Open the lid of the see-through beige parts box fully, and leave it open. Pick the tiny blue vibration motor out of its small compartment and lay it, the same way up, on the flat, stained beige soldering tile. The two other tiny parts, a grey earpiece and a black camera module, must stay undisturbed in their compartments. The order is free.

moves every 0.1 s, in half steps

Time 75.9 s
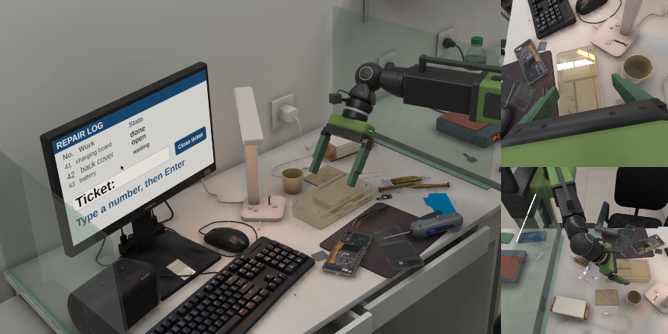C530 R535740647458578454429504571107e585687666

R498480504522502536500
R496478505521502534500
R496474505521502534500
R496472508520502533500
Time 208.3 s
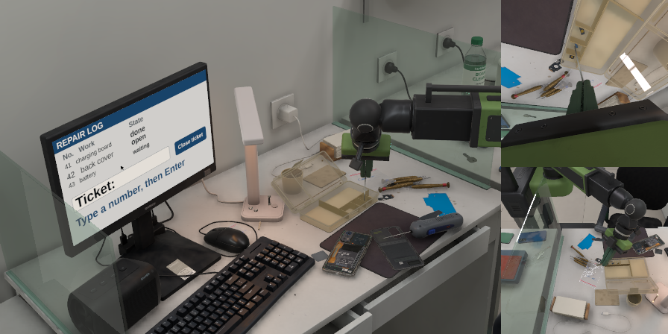C530 R557743657508585552401499517002e576686618

hold
R502500499498500501500
hold
R504500499
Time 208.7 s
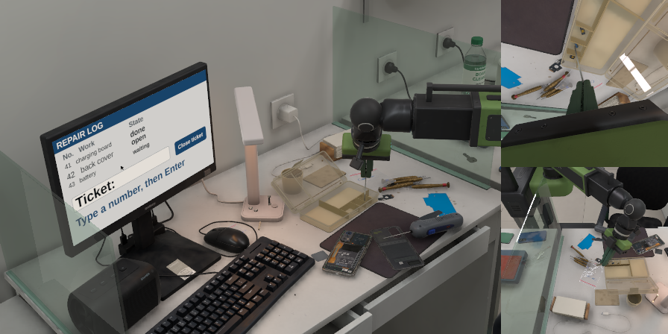C530 R558743657508586551401499517002e577685618

hold
R503502501497500499500
R503502501
R503502501
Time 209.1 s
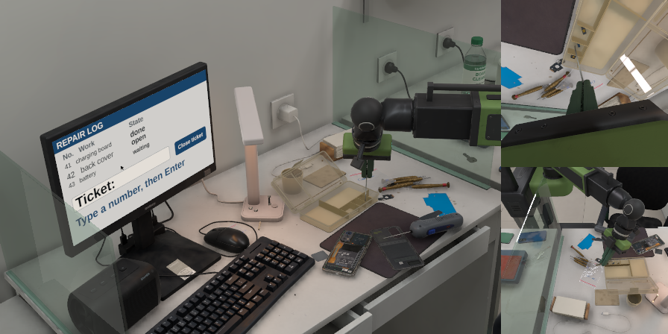C530 R558743657508586550401499517002e577685619

R504502499
R504500499
R503498498
R502492496507500500500
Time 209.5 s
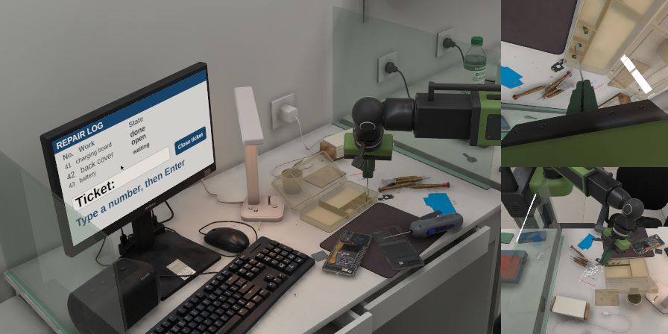C530 R559743657508586550401499517002e578685619

R501486494512500499500
R501486494512500499500
hold
hold
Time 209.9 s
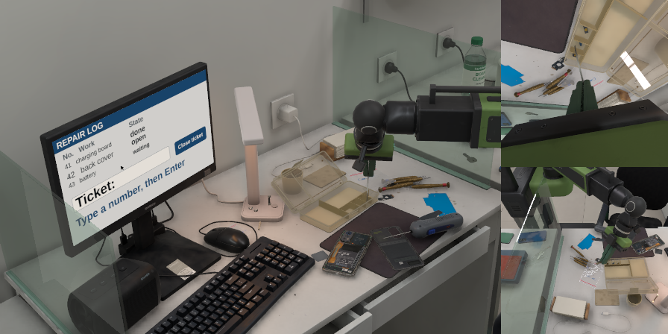C530 R559741656508583554401499517002e578685616

hold
hold
R494500502
R489502502
R487502502497500499500
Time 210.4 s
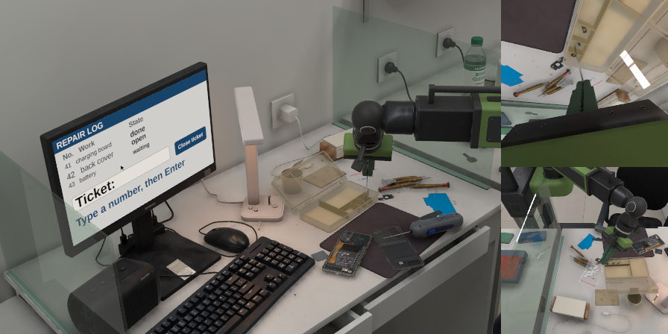C530 R558741656508583555401499517002e577685616

R488504503
R492504503496500501500
hold
R498504501
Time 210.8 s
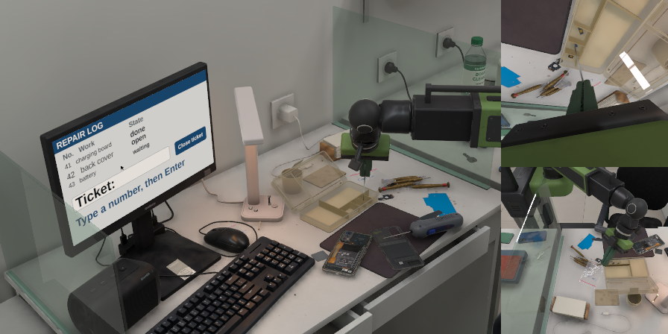C530 R557742657508584553401499517002e576685617

hold
hold
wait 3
R499502498497500499500
R500504500
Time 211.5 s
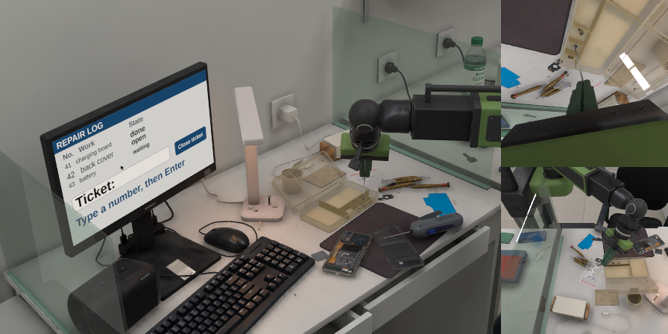C530 R557742657508585552401499517002e576685618

hold
R499502503497500499500
hold
R499502503498500501500
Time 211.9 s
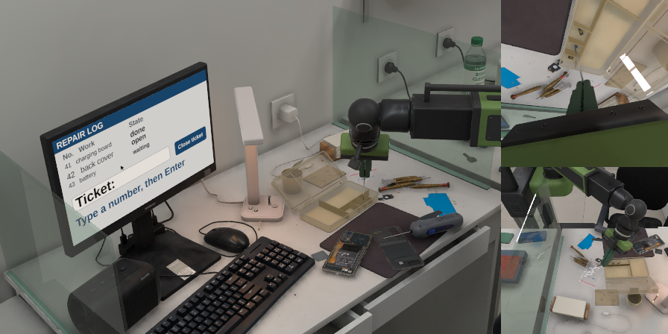C530 R557743657509586551401500517002e576685618

hold
R499500503
R501500502
hold
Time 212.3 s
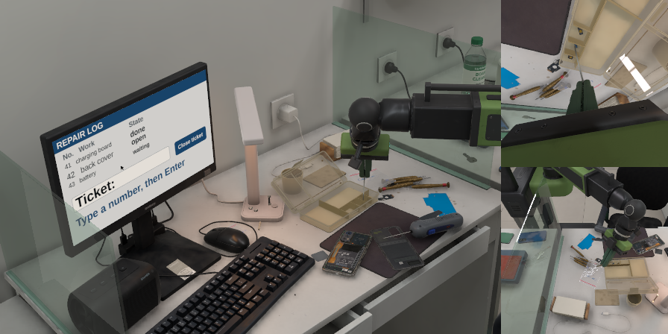C530 R557743657508586551401499517002e576685619

R503500501
hold
hold
hold
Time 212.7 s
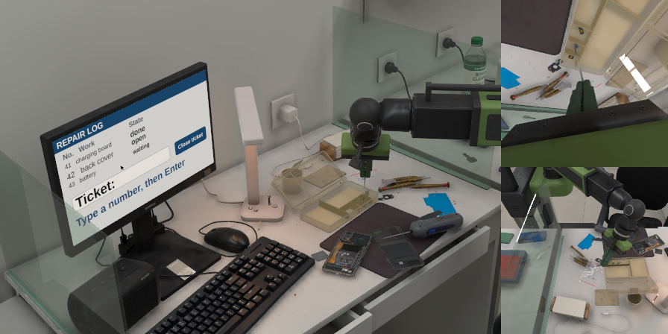C530 R557743657508586550401499517002e576685619

hold
hold
hold
R501500502
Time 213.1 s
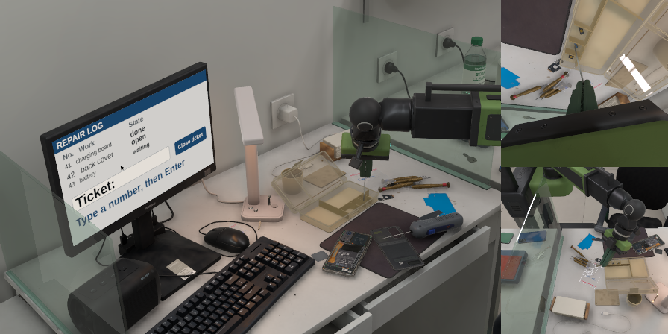C530 R557743657508586550401499517002e576685619

R503500501500500500500
R503502501
R503502501497500499500
R503502501
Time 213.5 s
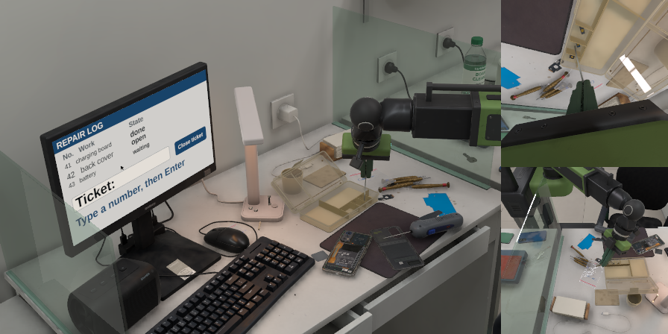C530 R558743657508586550401499517002e577686619

R503502501497500499500
R503502501498500501500
R503502501498500501500
R503502501
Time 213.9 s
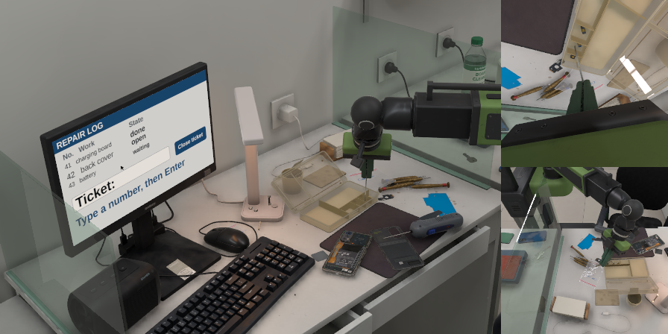C530 R558744657508587549401499517002e577685620

R504500499
R504498499502500499500
R503494498504500499500
R501488494511500498500
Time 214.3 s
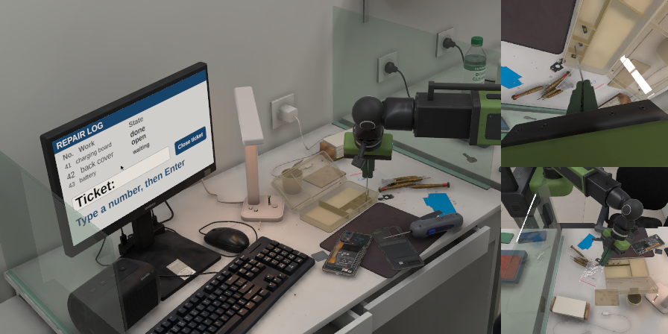C530 R559743657508586550401499517002e578685620

R500484493513500498500
R498486494
hold
R500496500504500499500
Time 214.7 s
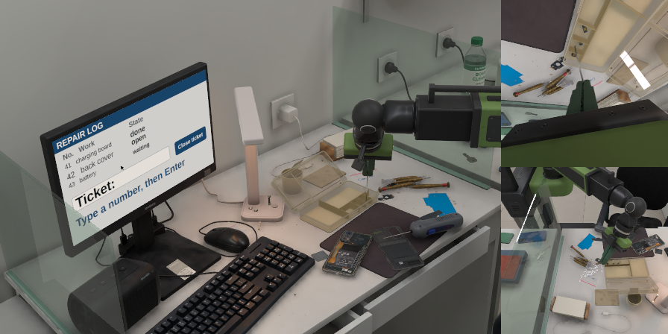C530 R559741656508584554401499517002e578685616

hold
hold
hold
R491502501498498501500
R485504503497496499500
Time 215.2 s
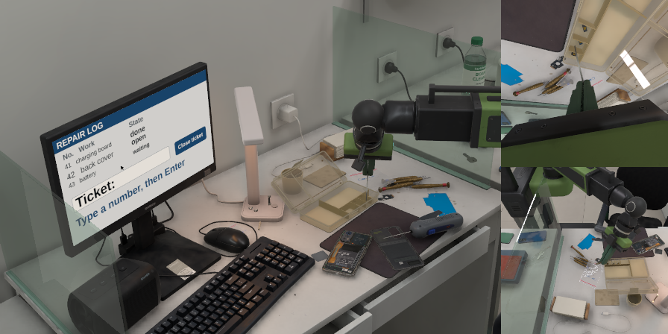C530 R558741657508583555401499517002e578685616

R481506503496496501500
R482506502496498501506
hold
hold
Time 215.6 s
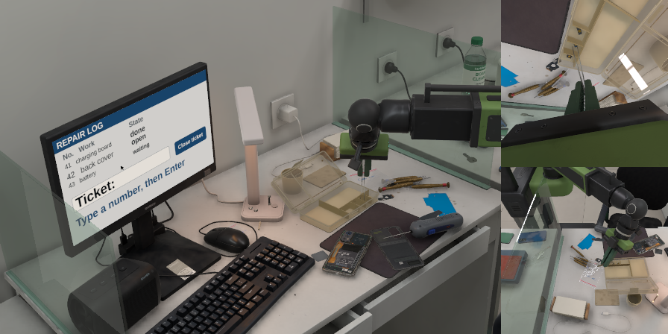C530 R556742657507585553401499515005e575685618

hold
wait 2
R500502500
R500508500
R500512500
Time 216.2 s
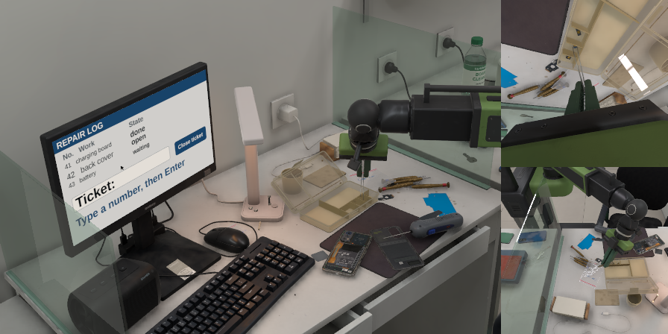C530 R556743657507585553401499515005e575686618

hold
hold
hold
hold
R500500500500500500497
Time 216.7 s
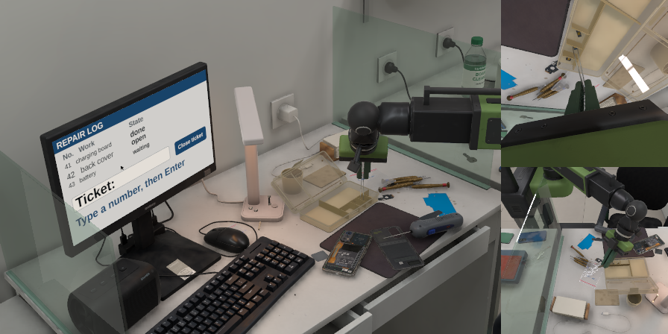C530 R556744657507585553401499515005e575687618

hold
hold
hold
hold
hold
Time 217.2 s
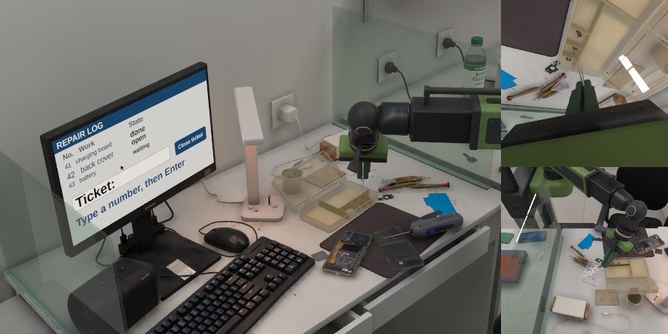C530 R556744657507585553401499515004e575687618

R500494500500500500506
R500480500e498482501
R500462500e497464499
R500448500e497450499
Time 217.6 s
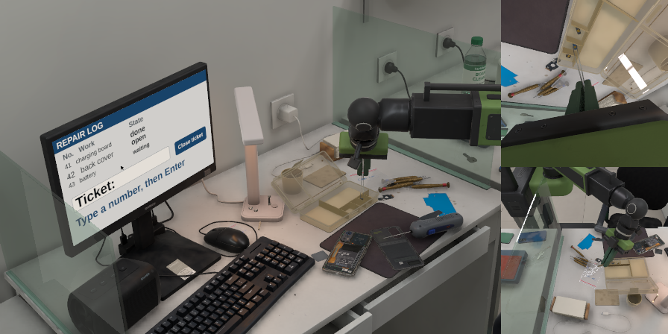C530 R556740657507585553401499515004e575685618

R500444500e497446499
R499454498e497454499
hold
hold
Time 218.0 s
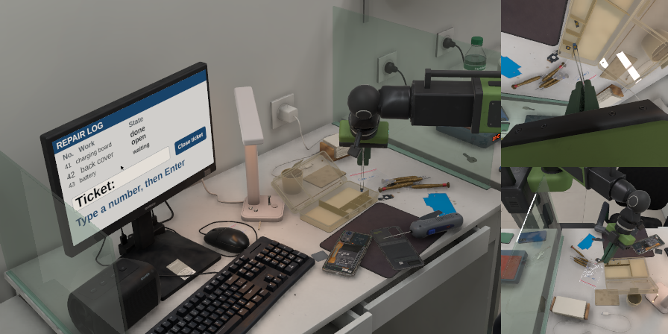C530 R556734657507585552401499515004e575677618

hold
hold
R510502515499508498500
R521504532497516499500
R530506545496524501500
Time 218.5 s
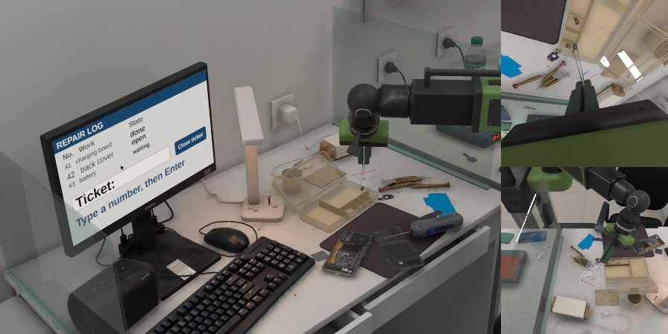C530 R557734659509585552402499519004e575677620

R532508551494530502500
R532510555492538503500
R531514556489544505500
R531518561486552507500
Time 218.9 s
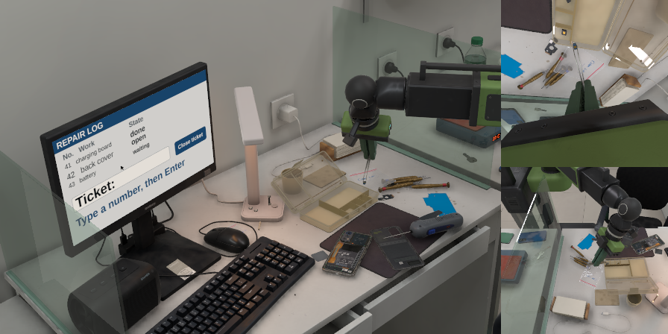C530 R562735667517587546407499536004e575677630

R528520563482560510500
R522524562480570513500
R515526558478578517500
R504526548477584523500
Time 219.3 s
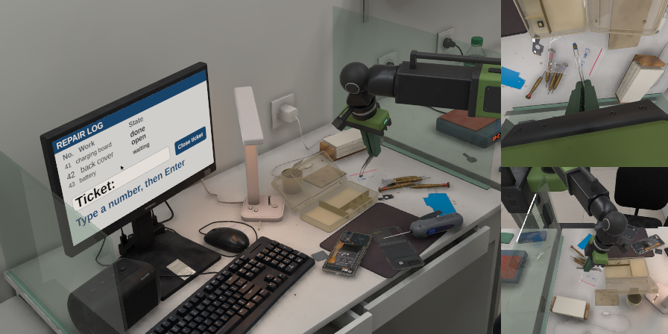C530 R566739676524593529425498567004e573677648

R491524537477588527500
R482522527480588531500
R476518518484586533500
R471514510487578535500
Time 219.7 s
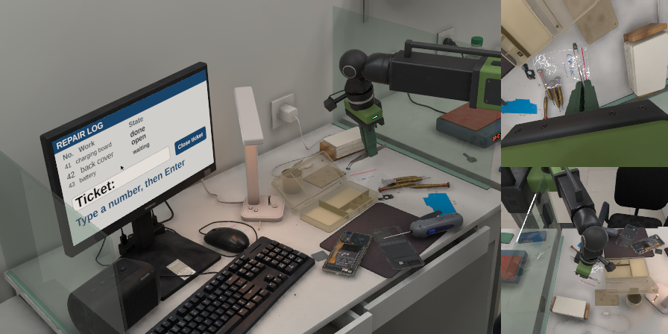C530 R564743681518598508464499593004e574677664

R469510504492570534500
R466506496495560532500
R464502490497552528500
R462500487499544527500
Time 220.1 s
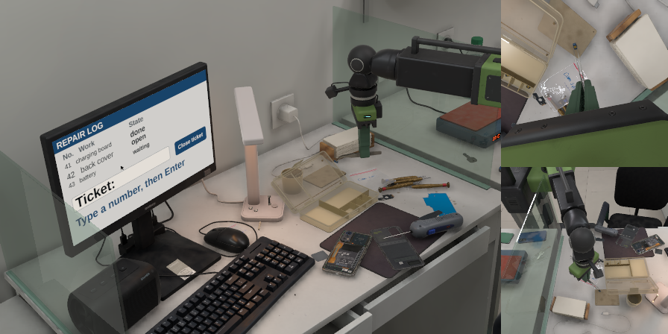C530 R559744682502600501499499600004e579677668

R464498486500538524500
R473498489501526519500
R486498493
R493498497501506504500
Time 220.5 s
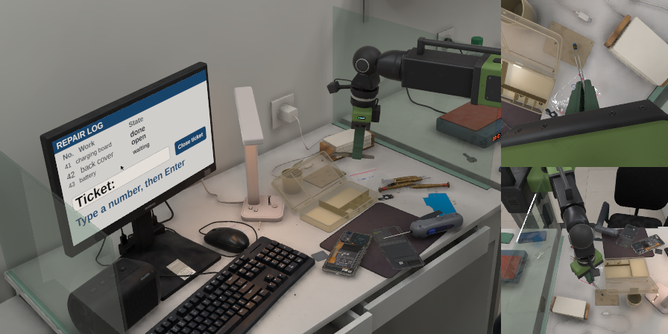C530 R554744680491600502516500599004e582677666

hold
hold
hold
R500504500
R500518500e502518499
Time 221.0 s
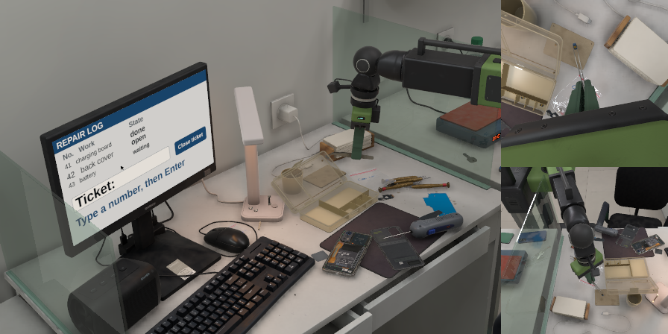C530 R554744680491600502517500599004e582677666

R500536500e502536499
R500552500e502550499
R500556500e502558499
R500550500e502550499
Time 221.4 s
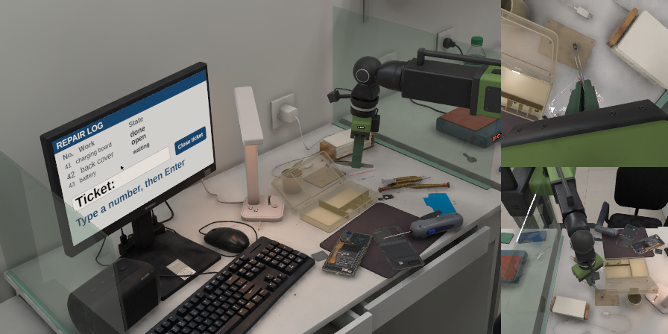C530 R554751680491600502517500599004e582683666

hold
hold
hold
hold
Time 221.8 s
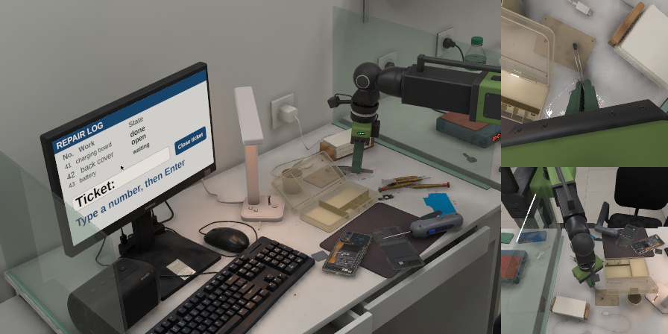C530 R554754680491600502517500599004e582687666

hold
R499500498501500497500
R499502498499500496500
hold
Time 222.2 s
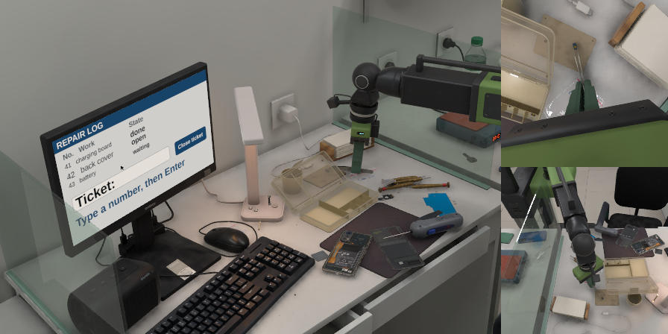C530 R554754680492600502517499599004e582687666

R500502500499500496500
R500500500499500496500
hold
hold
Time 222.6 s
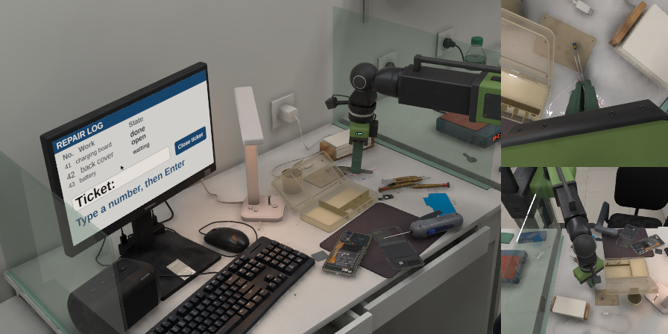C530 R554754680493600502517499599004e580687666

hold
hold
hold
R500500500500500500510
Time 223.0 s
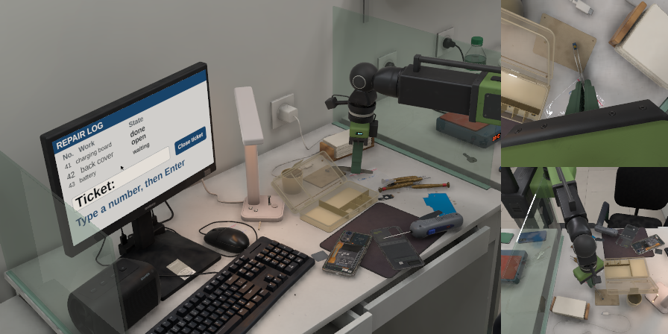C530 R554754680494600502517499599006e580687666

R500500500500500500507
hold
hold
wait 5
R500502500
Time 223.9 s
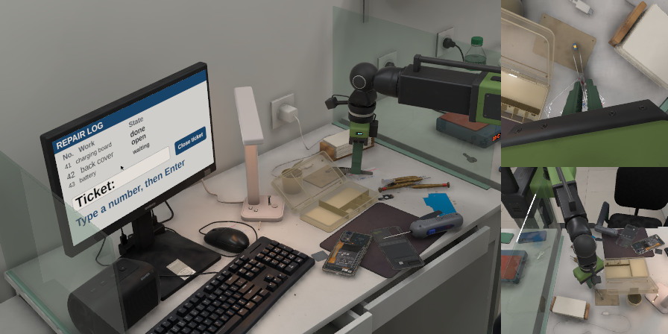C530 R554754680494600502517499599011e580687666

R500504500
hold
hold
hold
hold
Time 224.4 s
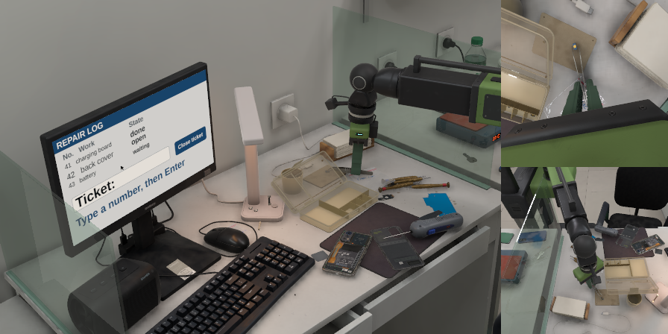C530 R554755680494600502517499599011e580688666

R500500500500500500497
hold
hold
hold
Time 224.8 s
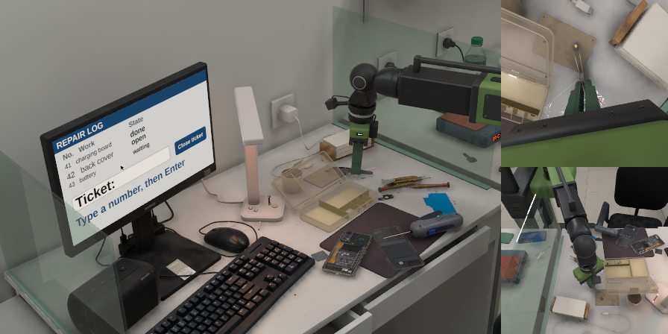C530 R554755680494600502517500599006e580688666

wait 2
R500496500
R500484500e500486500
R500472500e500472500
R500464500e500464500
R500470500e500470500
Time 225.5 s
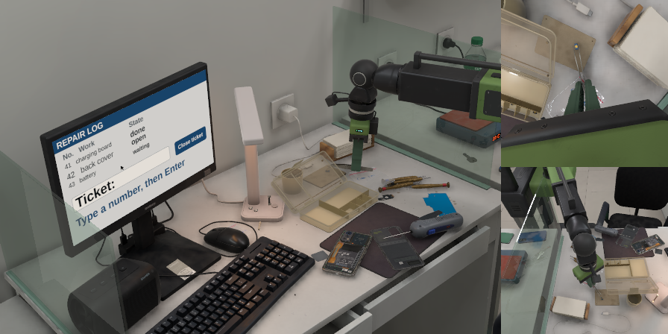C530 R554751680494600502517499599006e580685666

hold
hold
hold
hold
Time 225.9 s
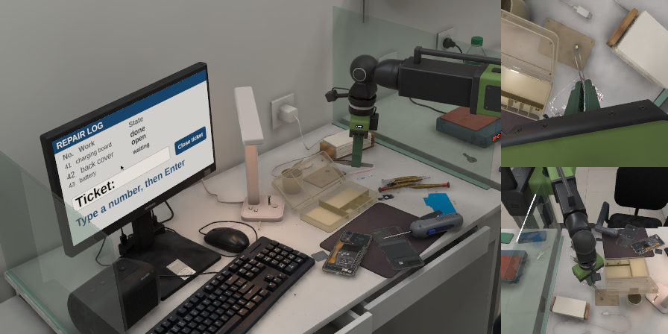C530 R554749680494600502517499599006e580682667

R504498499506500498497
R513498501512500497500
R536496503527500494500
R560490507538500492500
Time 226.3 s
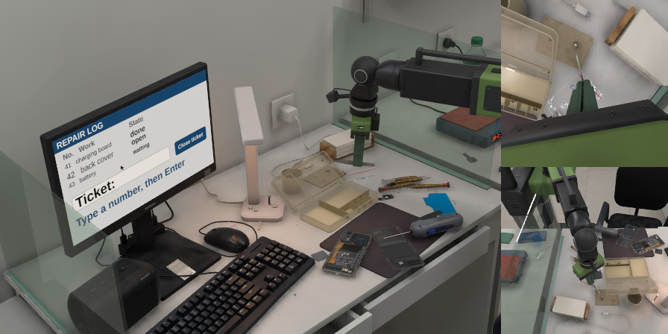C530 R556749680495600507517494598001e581682663

R590484512545498489500
R611474514549498486500
R625466517549498486500
R625458517549500486500
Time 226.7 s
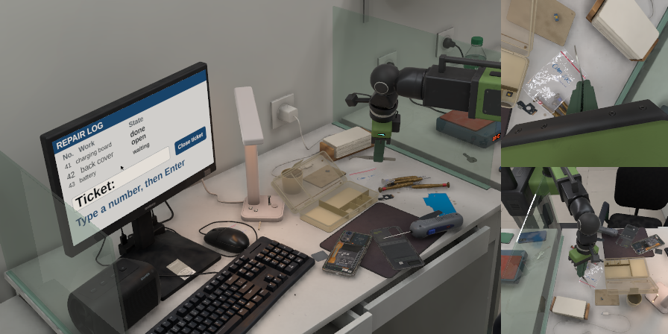C530 R571746682501595531515469594001e593682650

R608456514545500489500
R585458512539500490500
R553470508
R528484503514500495500
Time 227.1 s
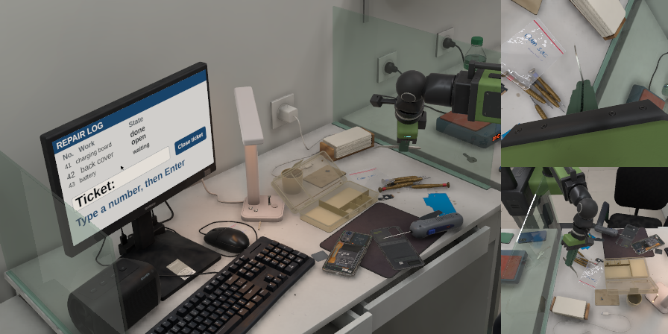C530 R586740684505586551512449585001e605682640

hold
hold
R500498500
hold
R500500500
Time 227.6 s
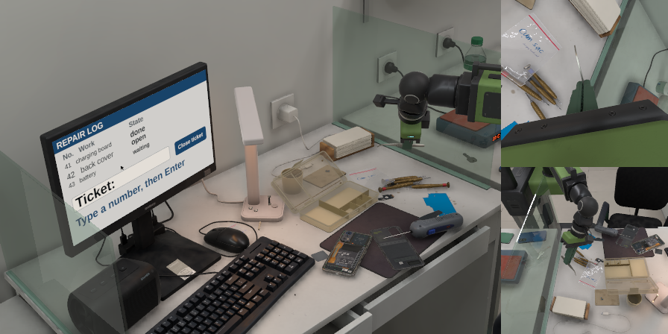C530 R587739684506585553512447584001e606682639

R500510500e500510500
R500526500e500528500
R500546500e499542503
R500562500e501556504
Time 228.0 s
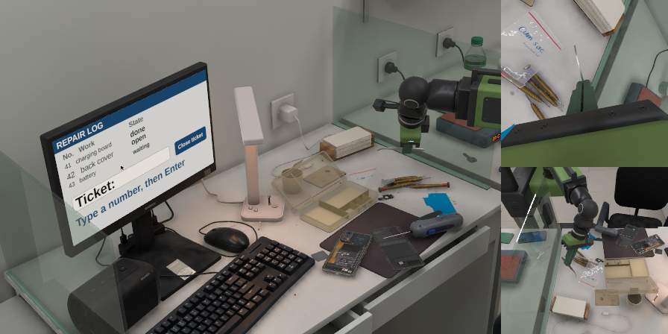C530 R587743684507585553512447584001e606685639

R500570500e501560504
R500566500e501562502
R500554500e501556497
hold
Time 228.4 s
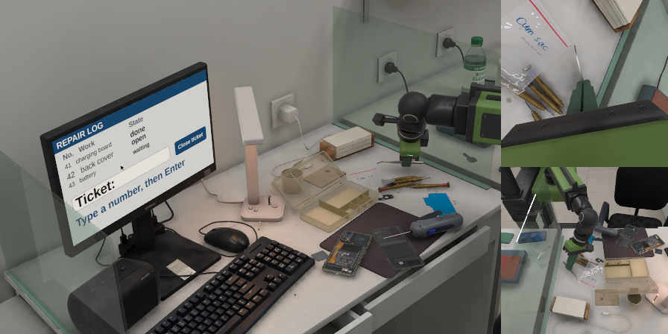C530 R588753684506585552512447584001e606695639

hold
hold
hold
R500500500500500500511
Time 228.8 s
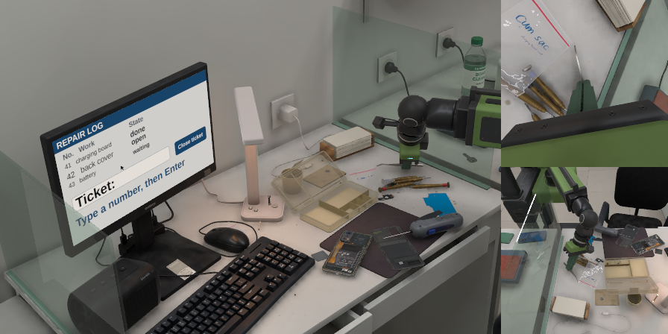C530 R588754684507585553512447584004e606697639

hold
hold
hold
hold
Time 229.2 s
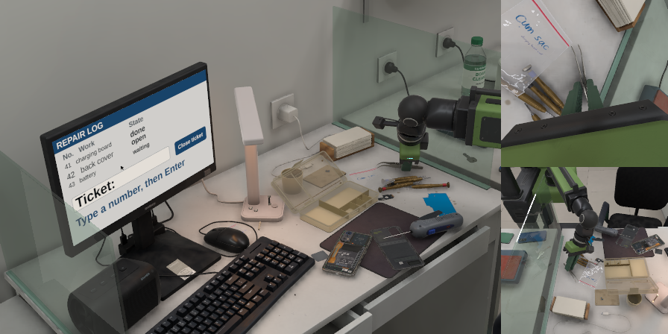C530 R588754684506585553512447584012e606697639

R499500496
R499498491
R498498487502500499500
R498496482503500501500
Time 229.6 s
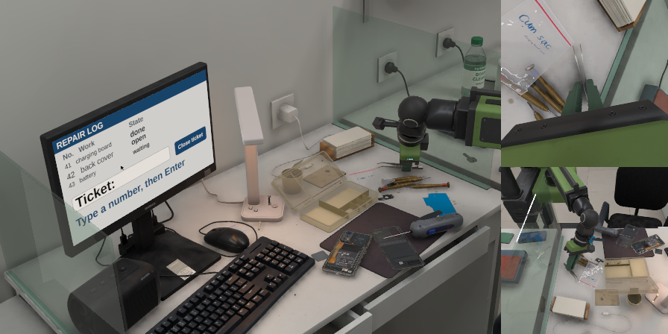C530 R587754683507585553512447584012e606697638

R497496481504500499500
R495494479
R496496483
R498498489502500499500
